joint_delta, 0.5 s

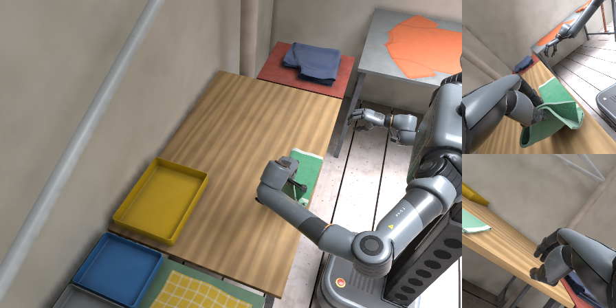R joints -57 11 -3 123 -31 13 40, 343 -318 78, 64 1 -77, 77 2 64, 23, tips 17 27 124, 25 67 124, 6 67 125, -14 67 121. L joints 35 77 -46 96 -53 64 102, 481 198 206, -3 -15 -99, -4 99 -15, 1, tips 17 -33 125, 24 -52 125, 6 -51 124, -13 -48 121. Torso joints 711. Base. Camera 326 991 1234, 29 -59 -75, -90 -43 0

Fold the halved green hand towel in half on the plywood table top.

R500500500500500500500501t500500500i500500500m500500500r500500500 L661455432541359533718499t504466486i498519491m500509496r500500500 B500500500
